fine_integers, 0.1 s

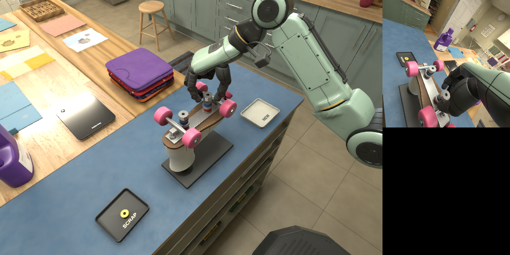R 604 132 266, 0 -1 -100, 79 62 0, 32, tips 20 31 149, 31 81 150, 8 82 150, -13 48 80. Camera 269 484 704, 49 -42 -76, -68 -74 -3
60444,13153,26622,13702,28179,-98,3183,1969,3060,14885,3067,8146,15005,805,8159,14960,-1343,4814,7957

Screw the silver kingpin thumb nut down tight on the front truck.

60548,13082,26712,8631,30237,-36,3171,1985,3030,14889,3064,8140,15007,803,8095,14955,-1343,4815,7882
